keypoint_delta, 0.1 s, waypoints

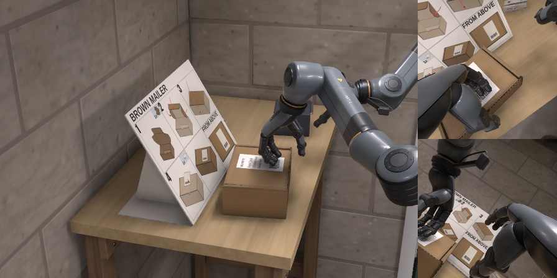R 244 601 1476, -77 64 1, -64 -77 2, 83, tips 16 -3 124, 28 96 125, 6 97 124, -17 96 121. L 183 664 1348, 35 94 0, 87 -32 -38, 50, tips 17 -15 123, 26 -79 125, 6 -84 126, -16 -82 123. Base. Camera 773, -1 42 91, 100 2 0

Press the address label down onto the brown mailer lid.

R500500501497496497503503497t500500500i500500500m500499500r500500500 L501465501523491492481508510t500514500i501487500m500485498r499487498 B500500500
